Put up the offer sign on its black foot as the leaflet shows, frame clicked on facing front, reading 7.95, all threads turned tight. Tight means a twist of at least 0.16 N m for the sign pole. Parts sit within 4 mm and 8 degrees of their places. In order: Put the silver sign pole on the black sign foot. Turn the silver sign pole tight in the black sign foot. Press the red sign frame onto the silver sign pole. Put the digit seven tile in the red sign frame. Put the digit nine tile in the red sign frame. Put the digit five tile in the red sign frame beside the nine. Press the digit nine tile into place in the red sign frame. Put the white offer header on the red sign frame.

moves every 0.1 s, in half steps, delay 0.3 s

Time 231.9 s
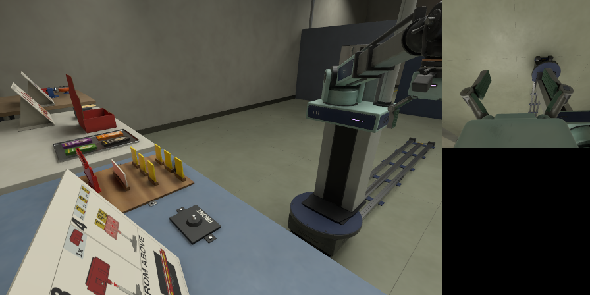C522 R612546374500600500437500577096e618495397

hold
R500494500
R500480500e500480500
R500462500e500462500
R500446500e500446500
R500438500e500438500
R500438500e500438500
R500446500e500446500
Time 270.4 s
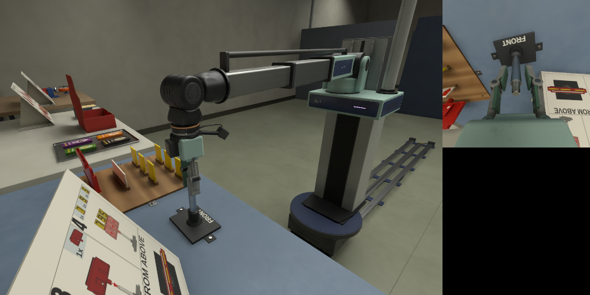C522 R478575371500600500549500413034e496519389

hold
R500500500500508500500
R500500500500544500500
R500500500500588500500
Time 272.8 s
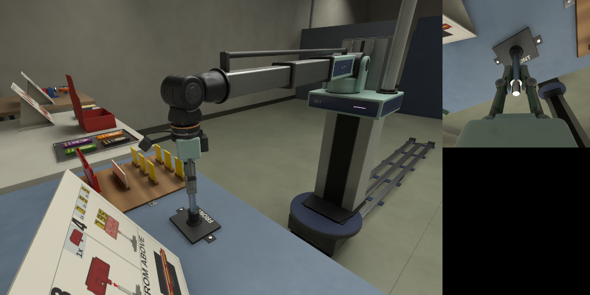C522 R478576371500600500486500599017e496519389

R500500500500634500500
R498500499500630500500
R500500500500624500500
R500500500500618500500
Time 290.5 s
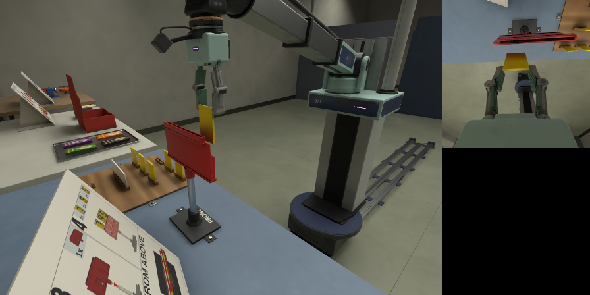C522 R493526367500600500437500577047e509474385

R500500500
hold
hold
R497508497
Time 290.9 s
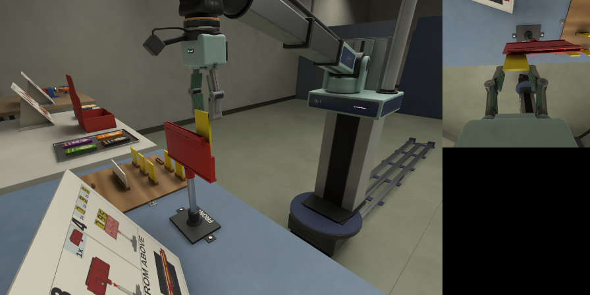C522 R491526362500600500437500577047e507474380

R493516494502498501500
R492528493
R495536496
R498546499
R500556500
R500560500
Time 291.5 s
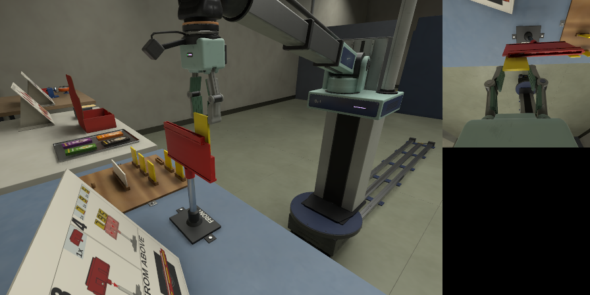C522 R490528361500600500436499577047e507476379

R500558500
R500542500
R500524500
hold
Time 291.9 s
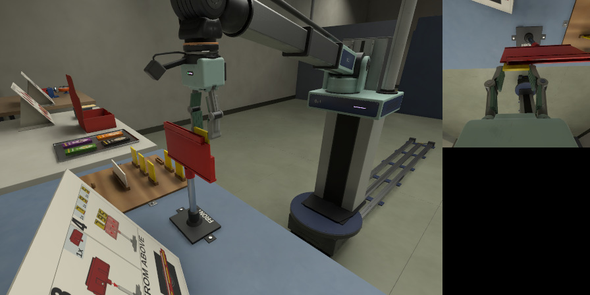C522 R490536361500600501436499577047e507484379

hold
hold
R500500500500500500510
R500500500500500500509
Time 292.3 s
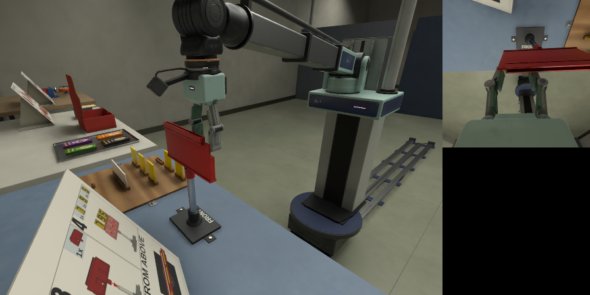C522 R490542361500600501436499577047e507489379

hold
hold
R507496512
R521486535
R514482567
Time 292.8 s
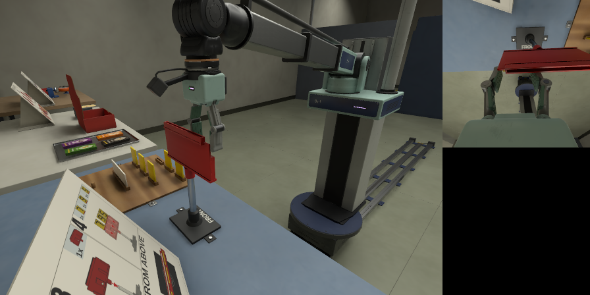C522 R490542361500600501436499577056e507489379

R483486599500500500503
R446496620500500500505
R418504628
R410510630
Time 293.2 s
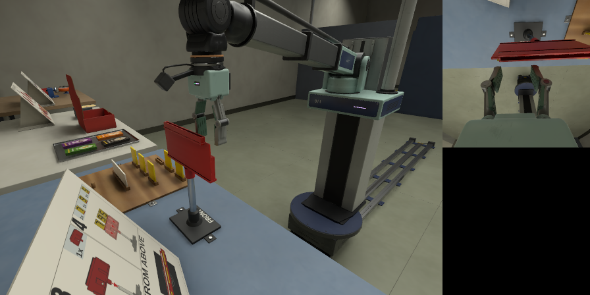C522 R493540367499600501436499577056e509487384

R404512628
R400520625500502500503
R397526622
R395536615
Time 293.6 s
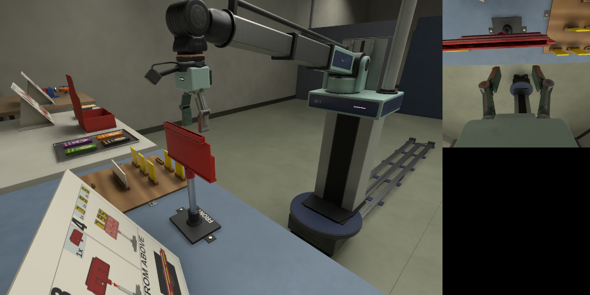C522 R480541388500600500436499577061e500487402

R390544609
R386554602500500500500
R385560599
R386564596
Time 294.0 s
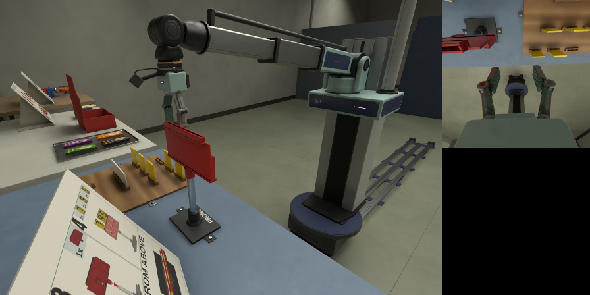C522 R464545408500600500437500577064e486491420

R387564594
R390574590
R396586584
R414600571
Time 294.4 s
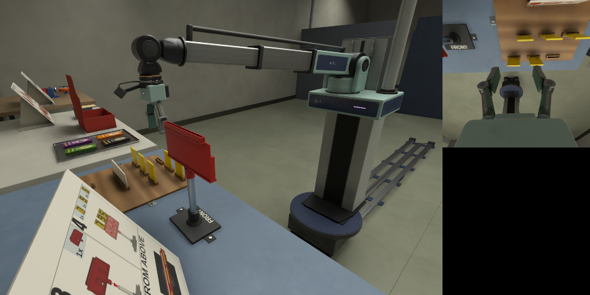C522 R445555424500600500437500577064e468499435

R437612552
R461608534
R480594517
R492566506
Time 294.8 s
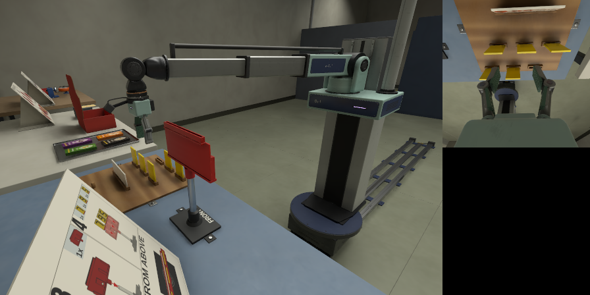C522 R429569437500600500437500577064e453511447

R498536501
hold
hold
hold
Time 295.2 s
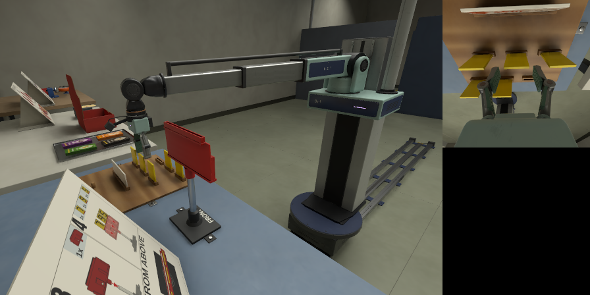C522 R425584440500600500437500577064e448525451

hold
R500500500500500500460
R500500500500500500460
R500500500500500500460
R500500500500500500460
R500500500500500500490
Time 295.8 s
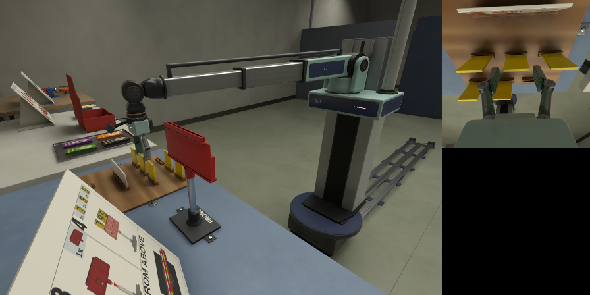C522 R425585440500600500437500577064e448527451

R500500500500500500490
R500486500500500500490
R500460500
R505430497
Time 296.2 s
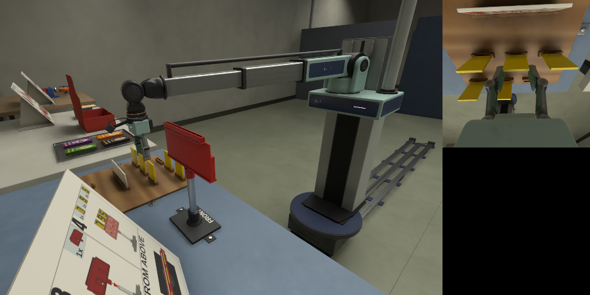C522 R425585440500600500437500577047e448527451

R511404493
R522384483
R535370473
R546362464
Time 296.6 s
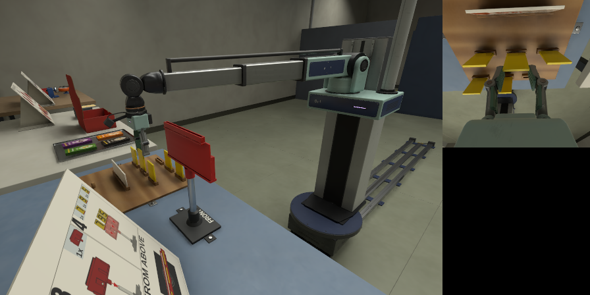C522 R425580440500600500437500577047e448523451

R552358459
R558362452
R566368446
R576384433
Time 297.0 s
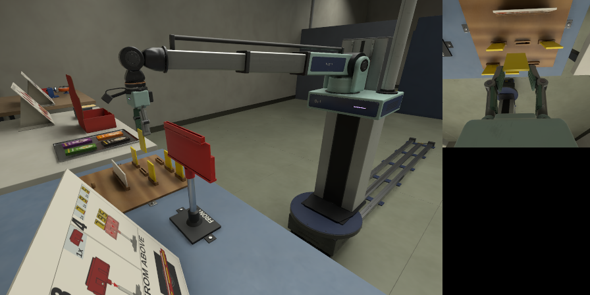C522 R431557436500600500437500577047e452504448

R589404418
R599428406
R605450398
R609468393
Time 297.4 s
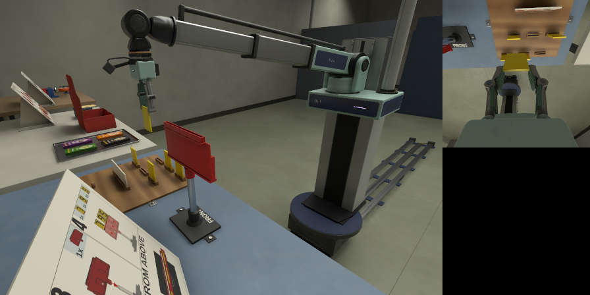C522 R442536427499600500437500577047e462485440

R612480389
R613486387
R613486387
R602490388
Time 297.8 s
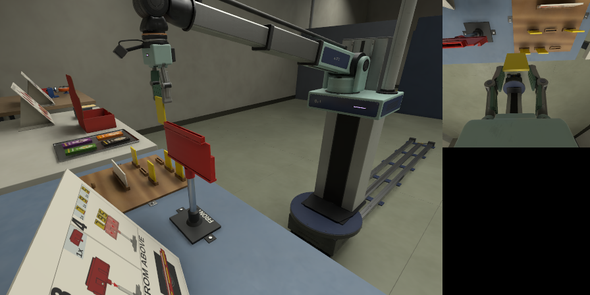C522 R457528412499600500437499577047e477476426

R582494386
R553500393
R522506404
R502508430498498499500
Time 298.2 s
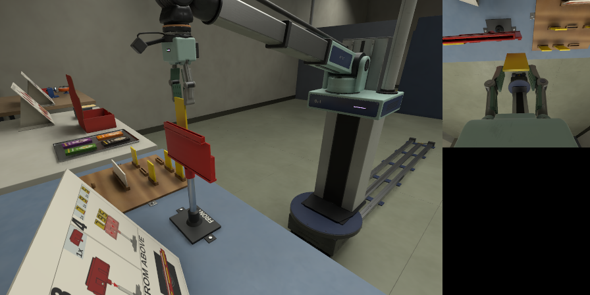C522 R476525391499600500437499577047e493474409

R496506457
hold
hold
R500500500500500500500
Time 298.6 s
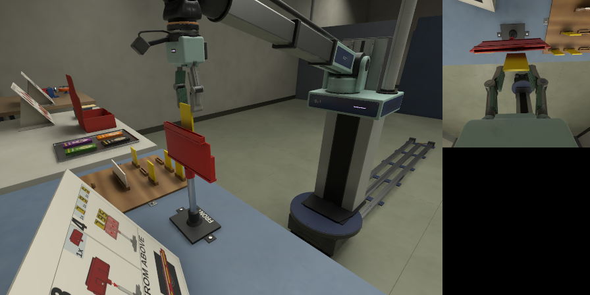C522 R480526376500600500436500577047e498474394

hold
R498502499
R495508496
R490516493
R491526495
R495536496
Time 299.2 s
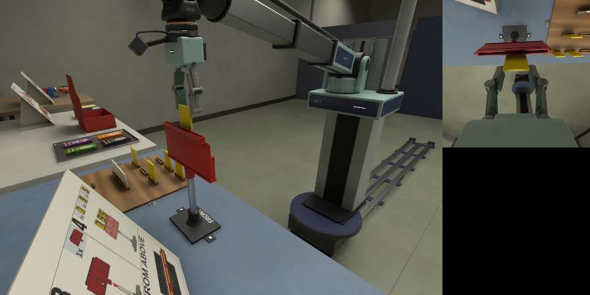C522 R480526375500600500436500577047e498474392

R498546499
R500556500
R500562500
R500560500
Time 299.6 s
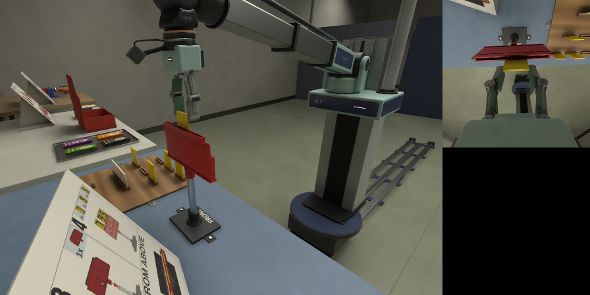C522 R479531374500600500436500577047e496478392

R500542500
R500522500
hold
hold
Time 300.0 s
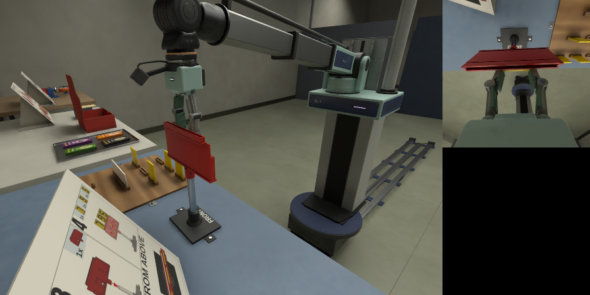C522 R479540374500600500436500577047e497486392

R500502500502500501510
R500500500500500500509
hold
R500500500500500500500
R503498503
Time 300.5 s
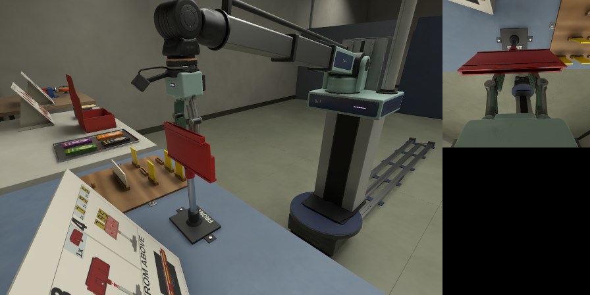C522 R479542374500600500436500577047e497489392

R517492522
R526484545500500500503
R512486581
R487492609500500500506
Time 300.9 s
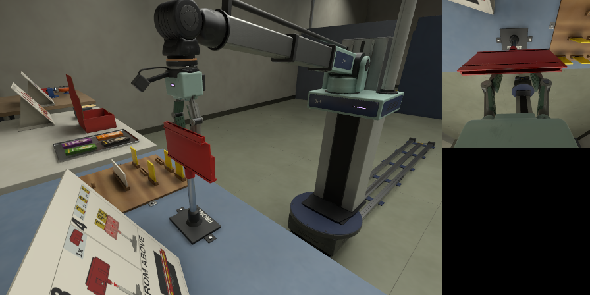C522 R479542374500600500436500577056e497489392

R460506628
R446518634
R442532633
R441548631500502500500
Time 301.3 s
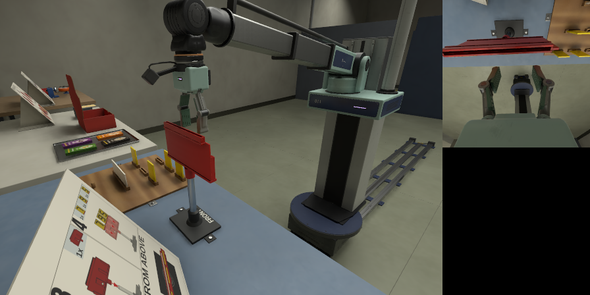C522 R482540382500600500436500577061e499487402

R443568623
R448584614500502500503
R454602599
R460614586
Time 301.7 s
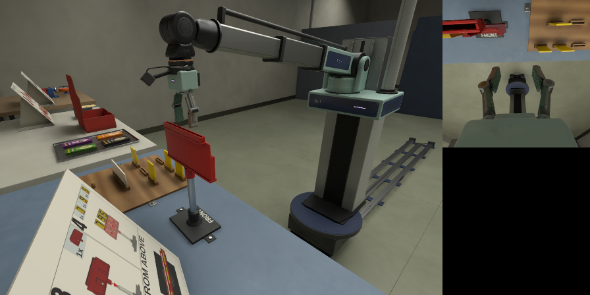C522 R472544407500600500436500577062e492491422

R471626564
R479628544
R488616526
R494592513
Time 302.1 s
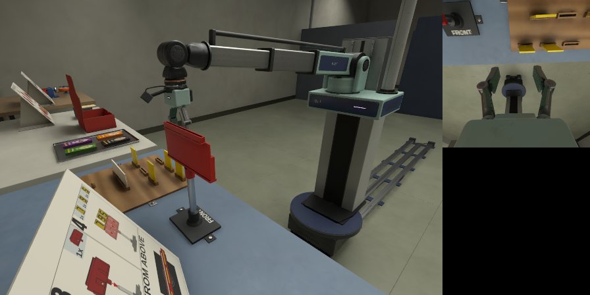C522 R465557422500600500437500577065e485505438

R498556506
hold
R500508500
hold
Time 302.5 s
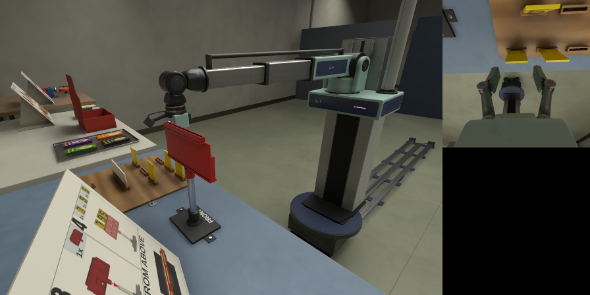C522 R462577430500600500437500577065e483522443

hold
hold
R500500500500500500460
R500500500500500500460
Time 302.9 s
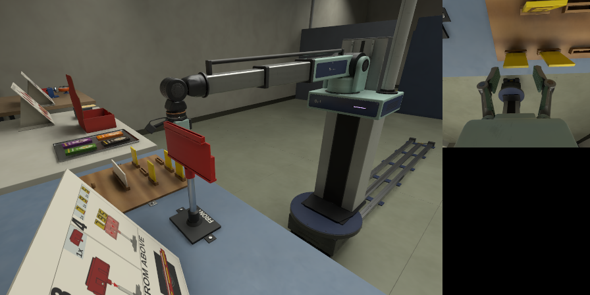C522 R461582430500600500437500577065e483525443

R500500500500500500460
R500500500500500500460
R500500500500500500460
R500500500500500500490
R500484500500500500490
R500456500500500500490
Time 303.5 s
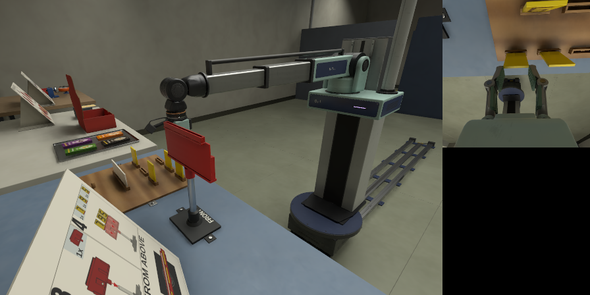C522 R461582430500600500437500577047e483525443

R501422496
R504392493
R508370486
R511354478
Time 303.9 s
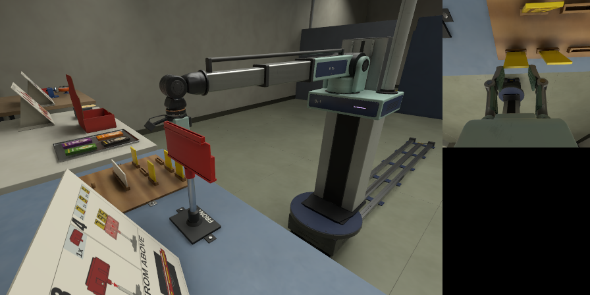C522 R461580430500600500437500577047e483523443

R513344470
R517338463
R523344450
R533354431
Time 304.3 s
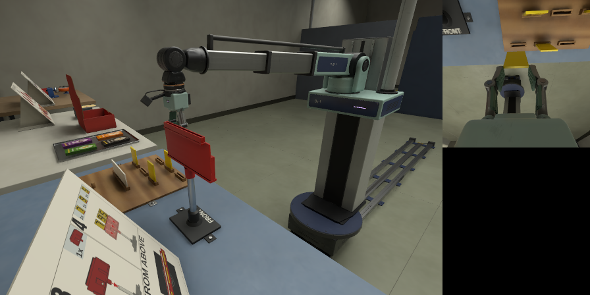C522 R462561428500600500437500577047e484506441

R545382405501498498500
R554414380
R550448367
R534472364
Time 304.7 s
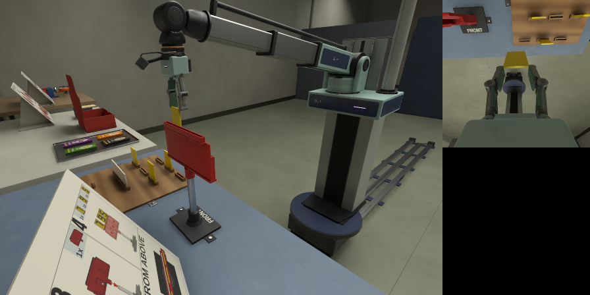C522 R467532419500600500437500577047e486483434

R511490378
R488502399
R480508427
R485506458
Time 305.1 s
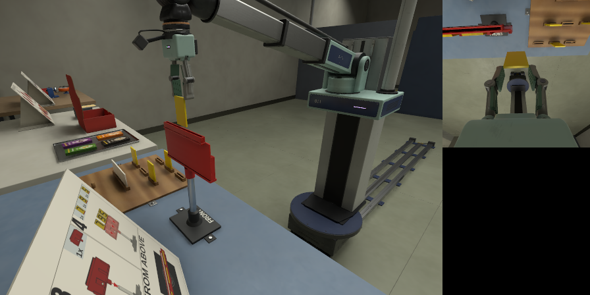C522 R474523398500600501436500577047e492472416

hold
hold
hold
hold
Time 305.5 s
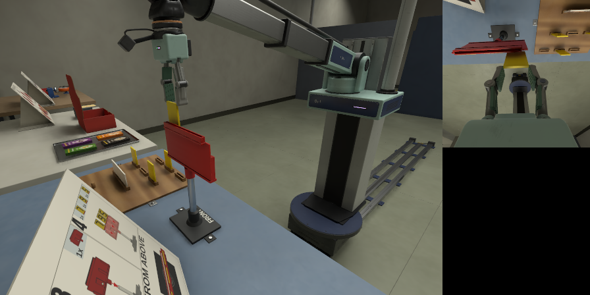C522 R471524386501600500436500577047e489472402

R495508496
R492516493
R492526493
R495532496
R498542499
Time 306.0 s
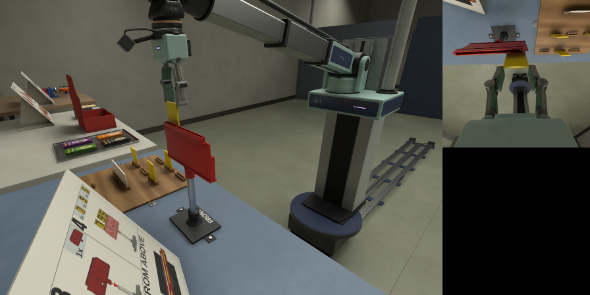C522 R471525386500600500436500577047e489473402

R500552500
R500558500
R500556500
R500538500
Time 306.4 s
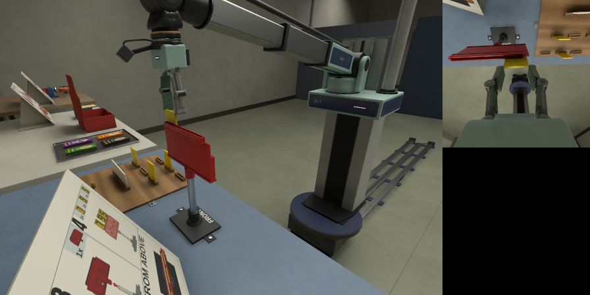C522 R470530385500600500436500577047e488477401

hold
hold
hold
hold
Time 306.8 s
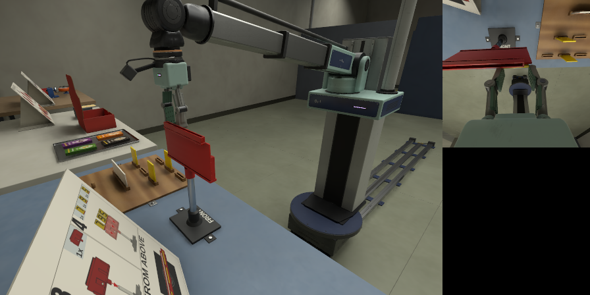C522 R470538385501600500436500577047e488485401

R500502500500500500510
R500500500500500500509
hold
hold
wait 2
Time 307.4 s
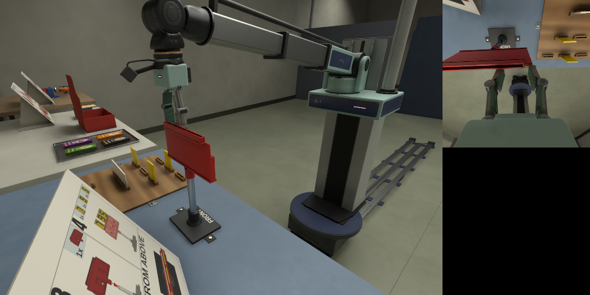C522 R470539385500600500436500577047e488486401

R503488509500504500500
R510462522500510500500
R507452540498528499489
R494464555496552499500
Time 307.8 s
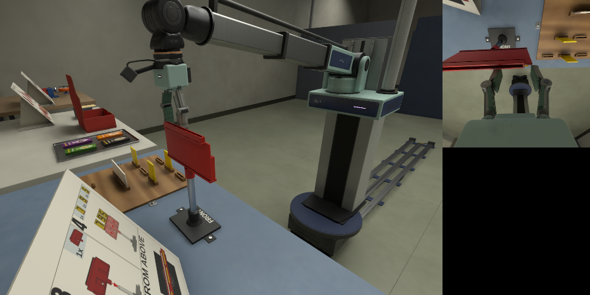C522 R470539385500600500436500577056e488486401

R477488564493570496481
R464506566491580495500
R449520568490584497475
R431534569488584499500
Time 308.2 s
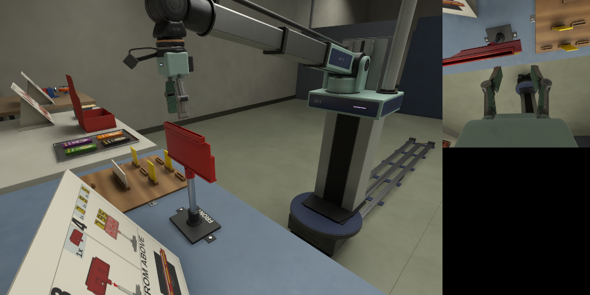C522 R471533391501600499451501587056e489481407

R413552570487582500496
R394568571485578500500
R379580571485574502500
R369588568484568504500
